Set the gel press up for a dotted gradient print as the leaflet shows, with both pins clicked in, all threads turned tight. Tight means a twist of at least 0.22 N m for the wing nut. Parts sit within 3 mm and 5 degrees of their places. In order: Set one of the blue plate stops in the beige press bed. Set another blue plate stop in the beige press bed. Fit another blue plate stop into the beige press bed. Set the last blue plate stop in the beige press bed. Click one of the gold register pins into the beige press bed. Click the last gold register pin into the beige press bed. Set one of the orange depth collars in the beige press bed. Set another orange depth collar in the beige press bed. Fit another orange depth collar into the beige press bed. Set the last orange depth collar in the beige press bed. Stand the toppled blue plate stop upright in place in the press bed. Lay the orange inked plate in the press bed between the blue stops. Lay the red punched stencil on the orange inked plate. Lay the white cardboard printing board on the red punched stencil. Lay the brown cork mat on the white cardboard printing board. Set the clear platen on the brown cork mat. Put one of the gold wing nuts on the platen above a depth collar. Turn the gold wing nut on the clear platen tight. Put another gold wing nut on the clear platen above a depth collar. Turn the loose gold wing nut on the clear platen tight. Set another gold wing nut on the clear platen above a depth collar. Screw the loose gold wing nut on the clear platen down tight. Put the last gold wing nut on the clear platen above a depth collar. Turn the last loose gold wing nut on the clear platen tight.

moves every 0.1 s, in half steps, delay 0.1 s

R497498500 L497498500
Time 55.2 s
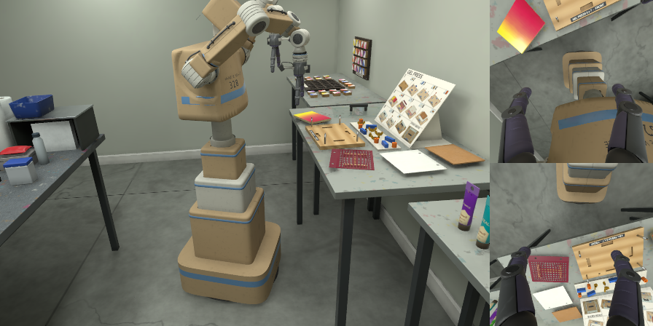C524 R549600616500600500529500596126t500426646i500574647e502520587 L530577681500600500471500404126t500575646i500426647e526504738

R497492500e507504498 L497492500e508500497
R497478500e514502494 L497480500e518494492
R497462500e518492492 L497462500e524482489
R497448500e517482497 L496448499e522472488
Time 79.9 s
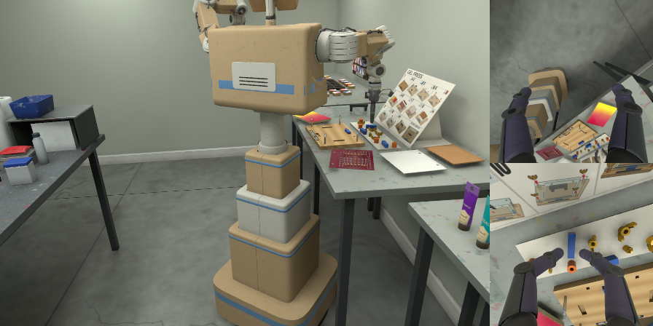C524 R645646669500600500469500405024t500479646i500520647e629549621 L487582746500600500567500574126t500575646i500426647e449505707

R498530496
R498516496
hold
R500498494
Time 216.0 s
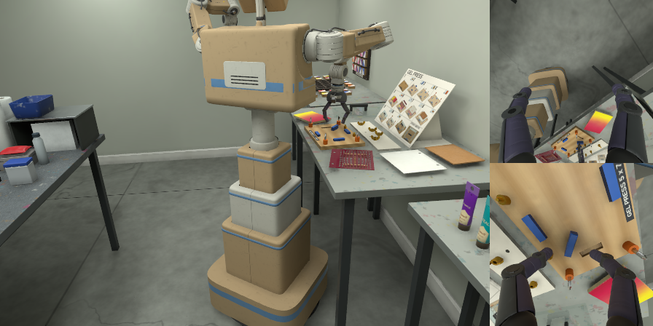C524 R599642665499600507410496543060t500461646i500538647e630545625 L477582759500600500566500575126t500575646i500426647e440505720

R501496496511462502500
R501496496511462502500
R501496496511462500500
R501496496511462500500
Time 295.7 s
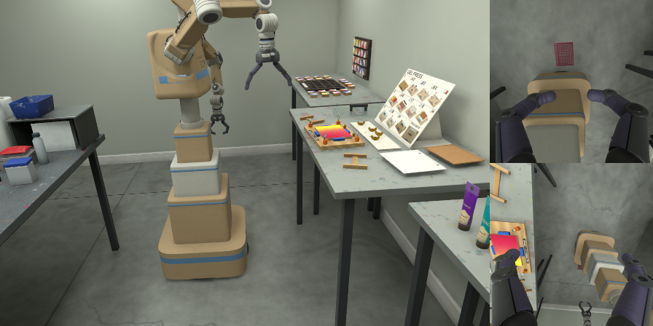C524 R516585604500600500401500488126t500413638i500587638e463510595 L445702812500600500600500500044t500531630i500470630e444584843

R497536500e506544500 L497538500e493540502
R497542500e506546500 L499544501e494546500
R497550500e504548498 L499548501e496550499
R497554500e504548498 L499552499e497552497
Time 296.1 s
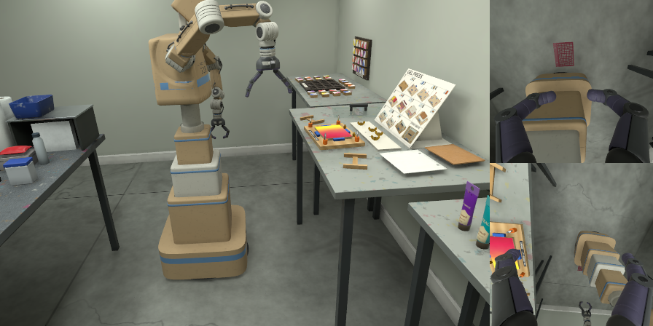C524 R516593604500600500401500488126t500413638i500587638e464518594 L445710812500600500600500500044t500531630i500470630e443592843

R497546500e503546500 L499544499e497548500
R499542499e504546501 L497542500e496546502
R497542500e504544501 L499542501e496546502
R497544500e504546501 L499546501e497548500
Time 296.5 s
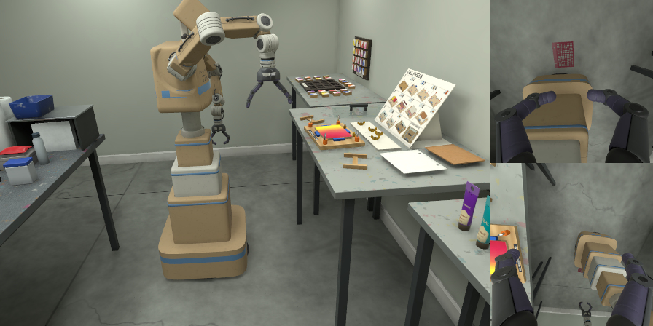C524 R516603604500600500401500488126t500413638i500587638e464528593 L445720812500600500600500500044t500531630i500470630e442602843

R497544500e504546501 L500544500e499546501
R499542499e504546501 L497542500e499546501
R497542500e504544501 L497542500e499546501
R497546500e506548500 L499546499e497548500
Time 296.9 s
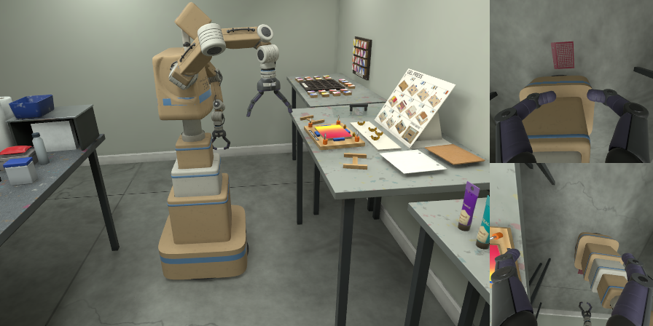C524 R516613604500600500401500488126t500413638i500587638e464537593 L445730812500600500600500500044t500531630i500470630e441612843

R497542500e506546500 L499542499e499546501
R499544499e506546500 L499544499e500546500
R497542500e504544501 L500542500e500544500
R497542500e504542501 L499540499e499544501
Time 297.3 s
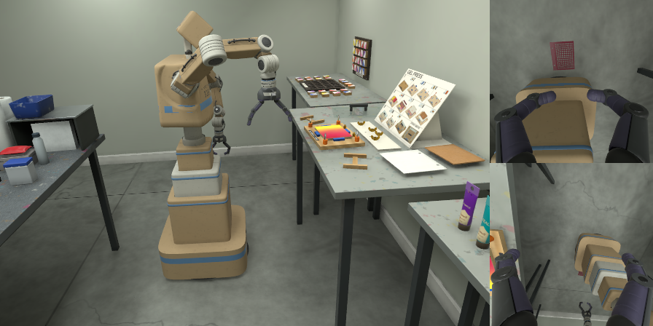C524 R516622604500600500401500488126t500413638i500587638e464547593 L445740812500600500600500500044t500531630i500470630e441621843

R497538500e504542501 L497538500e499542501
R497540500e506542503 L497540500e499542501
R499542499e506544500 L500542500e500546500
R499542499500500500500e506544500 L499542499e500544500
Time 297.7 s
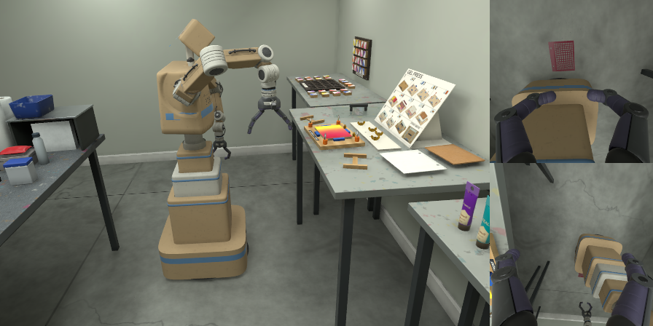C524 R516631604500600500401500488126t500413638i500587638e464556592 L444749812500600500600500500044t500531630i500470630e440630844

R497542500e506544500 L497542500e500546500
R497538500e504542501 L499540501e499542501
R497538500e504542501 L500538500e500542503
R497542500e506546500 L499542499e501546501
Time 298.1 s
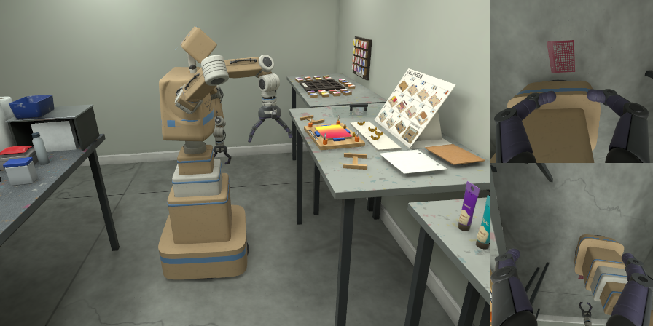C524 R516640604500600500401500488126t500413638i500587638e464564592 L444757812500600500600500500044t500531630i500470630e440639844

R499546501e506546500 L497544500e500548500
R500542500e506544500 L499542501e499544501
R499542499e506544500 L499542501e500546500
R497542500e506544500 L500542500e500544500
